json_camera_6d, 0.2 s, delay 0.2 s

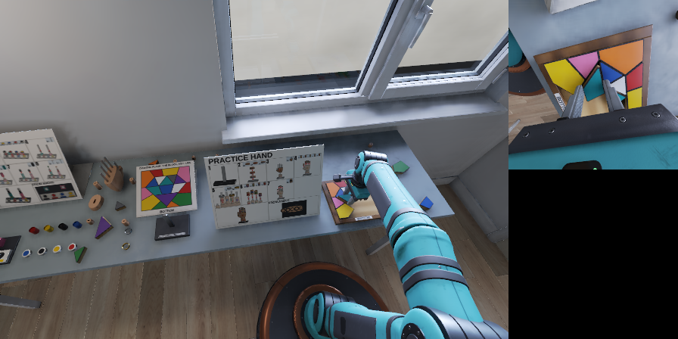R 382 113 966, -1 58 82, -15 -81 57, 36. Camera 898, 1 -58 -82
{"arm": {"position": [0.382, 0.113, 0.966], "rotation": [-0.989, 0.116, -0.094, -0.149, -0.808, 0.570], "gripper": 0.036}}

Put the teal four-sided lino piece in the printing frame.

{"arm": {"position": [0.380, 0.119, 0.975], "rotation": [-0.989, 0.116, -0.094, -0.149, -0.808, 0.569], "gripper": 0.033}}
